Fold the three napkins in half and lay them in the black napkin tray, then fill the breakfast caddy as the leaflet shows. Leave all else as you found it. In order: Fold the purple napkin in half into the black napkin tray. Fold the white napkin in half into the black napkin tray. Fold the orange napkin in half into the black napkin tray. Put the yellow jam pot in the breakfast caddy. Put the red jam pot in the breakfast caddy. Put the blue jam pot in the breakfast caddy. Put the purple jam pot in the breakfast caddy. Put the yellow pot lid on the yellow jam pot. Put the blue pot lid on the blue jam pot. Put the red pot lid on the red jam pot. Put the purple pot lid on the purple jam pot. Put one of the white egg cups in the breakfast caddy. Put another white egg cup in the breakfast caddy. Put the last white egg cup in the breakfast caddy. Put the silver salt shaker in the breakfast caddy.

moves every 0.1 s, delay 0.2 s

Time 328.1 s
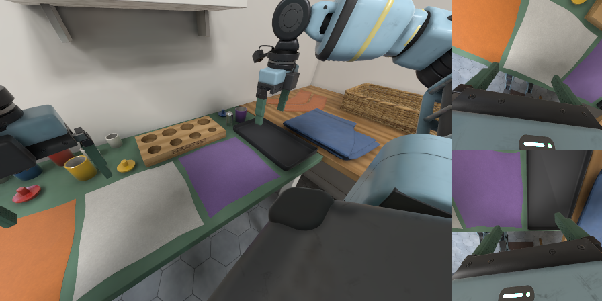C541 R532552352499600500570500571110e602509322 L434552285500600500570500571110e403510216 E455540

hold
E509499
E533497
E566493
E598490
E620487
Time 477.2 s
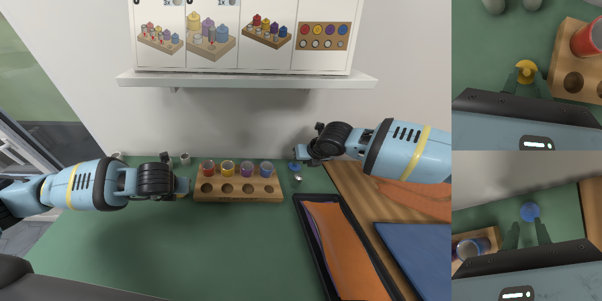C543 R573608356502589546600500497032e616541270 L457620331501588547600500498031e382568286 E508542

hold
hold
L500500500500500500496
hold
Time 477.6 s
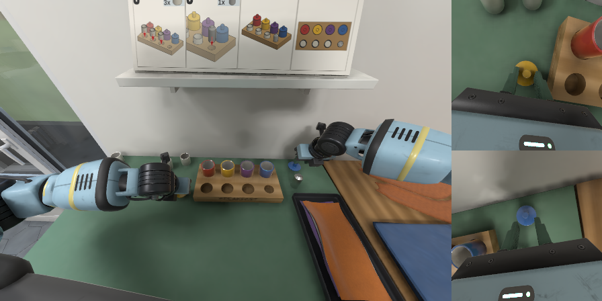C543 R575609357502588547600500497032e616542270 L457620331501588547600500497031e382568286 E508542

L500500500500500500496
hold
L500500500500500500496
hold
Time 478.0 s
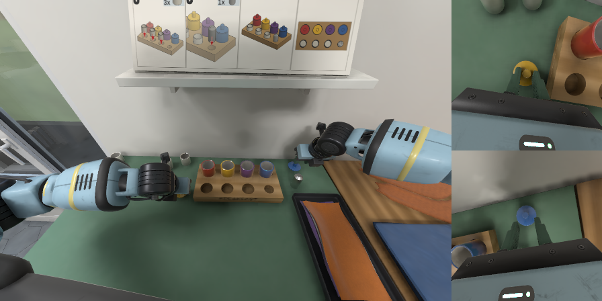C543 R575609357502588547600500497032e616542270 L457620331501588547600500497023e382568286 E508542

L500500500500500500496
hold
L500500500500500500496
hold
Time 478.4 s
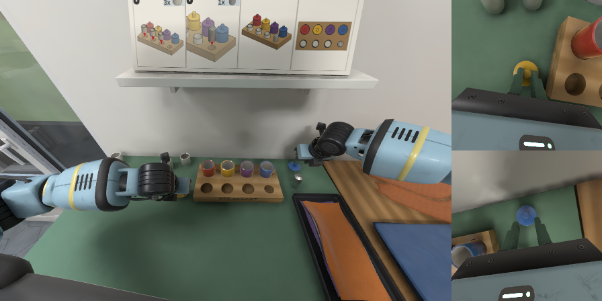C543 R575609357502588547600500497032e616542270 L457620331501588547600500497015e382568286 E508542

L500500500500500500496
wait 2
L500493500
L500485499
L500482499
L501482500
L504480501
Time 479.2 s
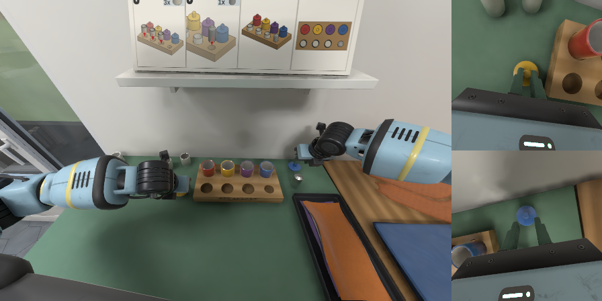C543 R575609357502588547600500497032e616542270 L457617331501588547600500497015e382567286 E508542

L507479502
L511479504
L515480505
L518483506
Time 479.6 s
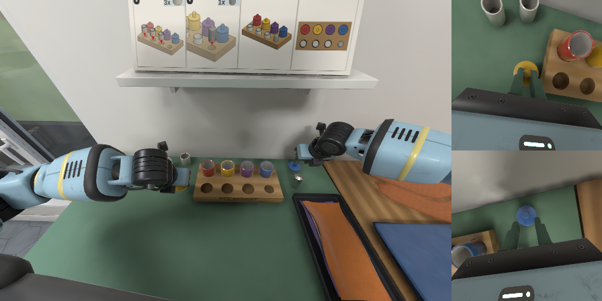C543 R575609357502588547600500497032e616542270 L459609331501588547600500497015e383564289 E508542

L520487506
L522491508
L525494510
L529496513
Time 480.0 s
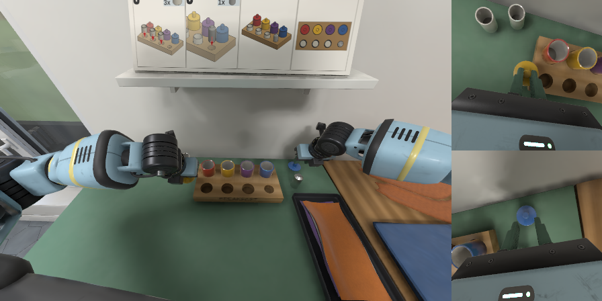C543 R575609357502588547600500497032e616542270 L466601334501588547600500498015e390562295 E508542

L532496515
L532496515
L531497515
L528499514
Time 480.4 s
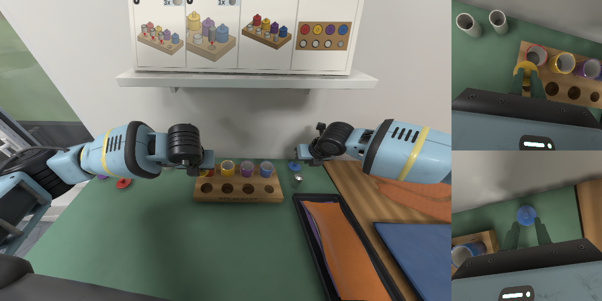C543 R575609357502588547600500497032e616542270 L479599339501588547600500498015e403561301 E508542

L525499512
L521500509
L517501507
L515502506
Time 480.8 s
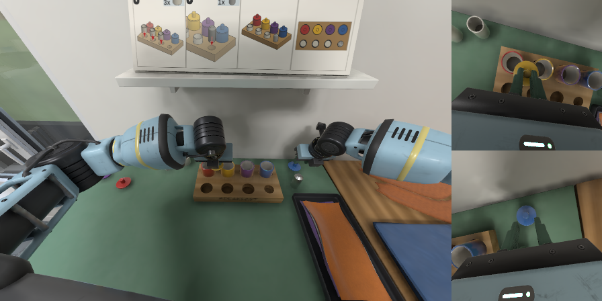C543 R575609357502588547600500497032e616542270 L491598345501588547600500498015e416561306 E508542

L513502506
L511503505
L509504504
hold
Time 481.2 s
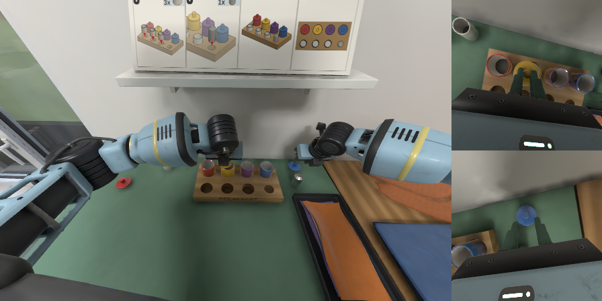C543 R575609357502588547600500497032e616542270 L498599348501588547600500498015e423561307 E508542

L501501500
hold
hold
hold
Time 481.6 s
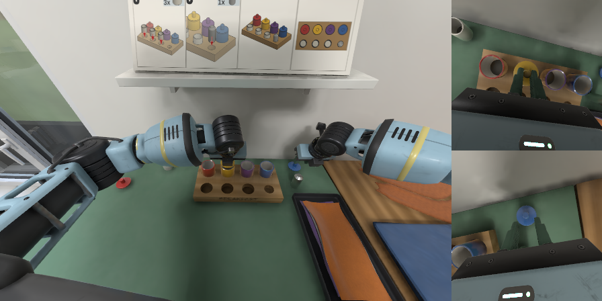C543 R575609357502588547600500497032e616542270 L501600349501588547600500497015e425561307 E508542

L500501500
hold
L500501501
L500502500
L500503500
L500504500
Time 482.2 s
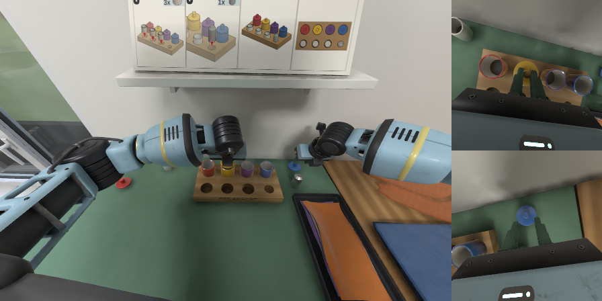C543 R575609357502588547600500497032e616542270 L501600349501588547600500498015e425561307 E508542

L500505500
L500506500
L500506500
hold
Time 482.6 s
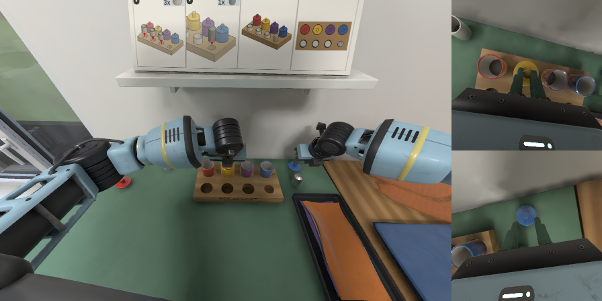C543 R575609357502588547600500497032e616542270 L501602349501588547600500497015e425562307 E508542

hold
hold
L500501500500500500515
L500500500
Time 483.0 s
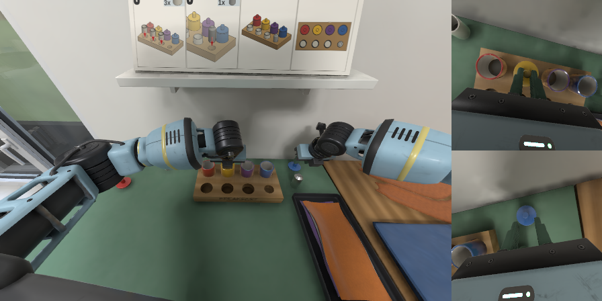C543 R575609357502588547600500497032e616542270 L501603350501588547600500497015e425563307 E508542

hold
hold
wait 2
L500492497
L500484494500500500503
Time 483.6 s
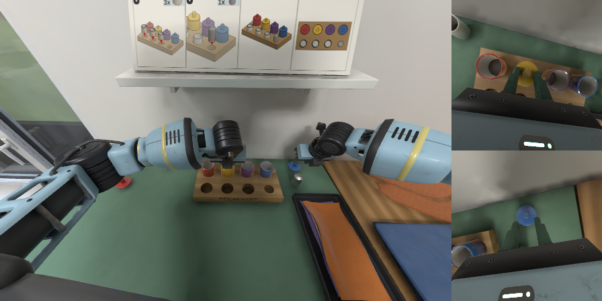C543 R575609357502588547600500497032e616542270 L501603349501588547600500498030e425562307 E508542

L500484493
L499490492
L494496493
L488499493
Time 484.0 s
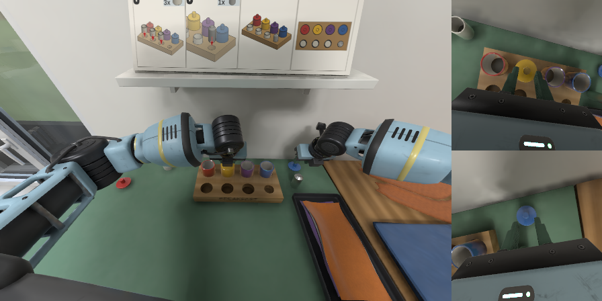C543 R575609357502588547600500497032e616542270 L501598347501588547600500497033e425560307 E508542

L478501494
L470502494
L462503494
L456503495
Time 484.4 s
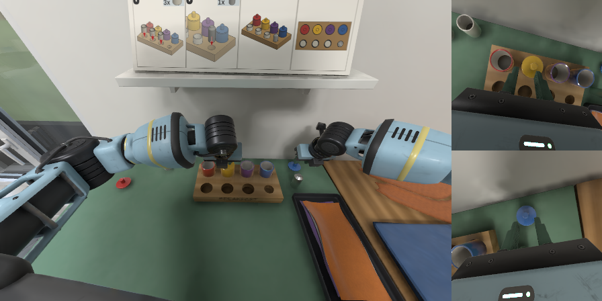C543 R575609357502588547600500497032e616542270 L495597344501588547600500497033e419560306 E508542

L453503496
L452503496
L453504495
L455504496
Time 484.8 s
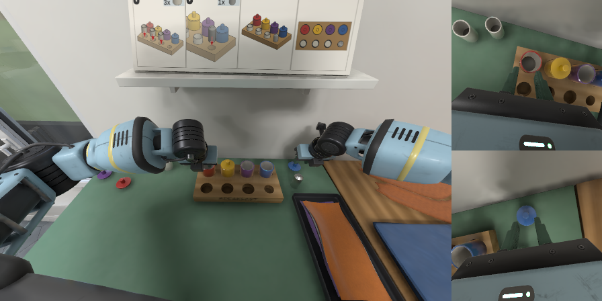C543 R575609357502588547600500497032e616542270 L477598342501588547600500497033e401560301 E508542

L456504496
L456505496
L455507497
L453507497
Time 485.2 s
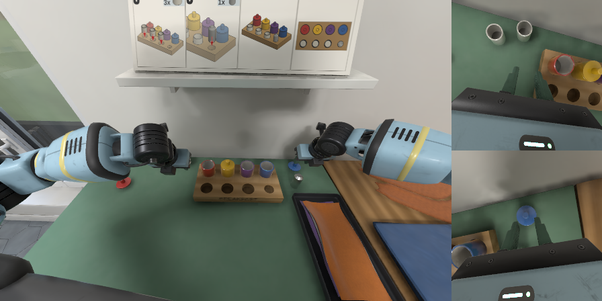C543 R575609357502588547600500497032e616542270 L456600340501588547600500497033e383559290 E508542

R500501500 L453508497
R500502501 L453509497
R500504502 L455509497
R500505503 L456509498
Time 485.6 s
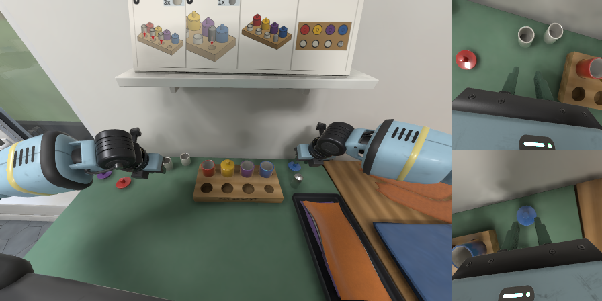C543 R575609357502588547600500497032e616542270 L436603339501588547600500497033e368557275 E508542

R500507504 L461509499
R500508505 L465508499
R500509505 L469508499
R500509505 L472507499
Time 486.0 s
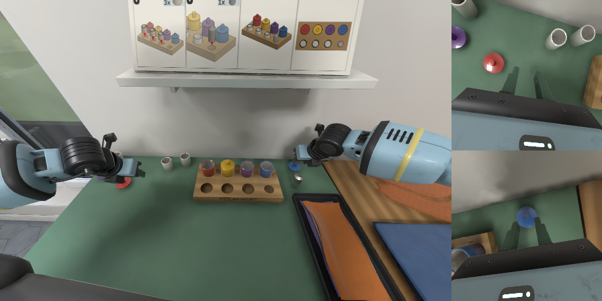C543 R575612359502588547600500497032e615544271 L417607338501588547600500497033e359553260 E508542

R500510506 L475507500
R500511507 L477507500
R500511506 L480508500
R500510505 L484507500
